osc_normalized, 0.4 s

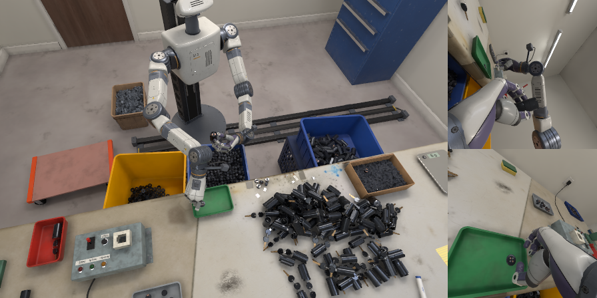R 751 -460 812, 0 0 -100, 65 -76 0, 20, tips 17 22 106, 17 72 108, 6 44 74, -10 40 66, -22 39 60. L 567 -243 885, -54 -64 56, -76 65 1, 21, tips 14 -31 126, 23 -67 125, 4 -67 124, -10 -35 101, -21 -38 54. Base. Camera 1117 -640 1808, -43 35 -83, 62 79 2

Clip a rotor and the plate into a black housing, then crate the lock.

[0.000, 0.004, -0.176, 0.000, 0.000, 0.000, 0.58, 0.000, 0.000, 0.000, 0.000, 0.000, 0.000, 0.000, 0.000, 0.000, 0.000, 0.000, 0.000, 0.000, 0.000, 0.000, 0.000, 0.000, 0.000, 0.000, 0.000, 0.000, 0.86, 0.000, 0.000, 0.000, 0.000, 0.000, 0.000, 0.000, 0.000, 0.000, 0.000, 0.000, 0.000, 0.000, 0.000, 0.000, 0.000, 0.000, 0.000]
